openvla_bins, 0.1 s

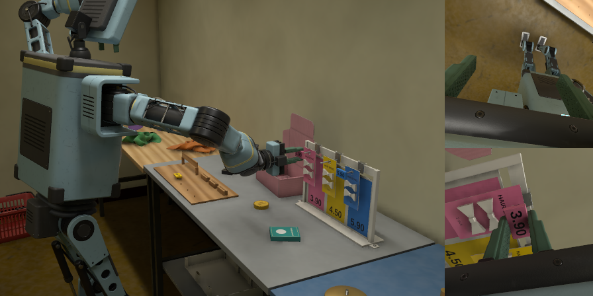R 268 21 1746, 90 -14 40, -2 -96 -29, 25. L -462 -406 2033, 0 96 29, 66 21 -72, 110. Base. Camera 747, 0 -96 -28

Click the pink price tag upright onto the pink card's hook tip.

128 128 128 128 128 128 92 128 128 128 128 128 128 255 128 128 128
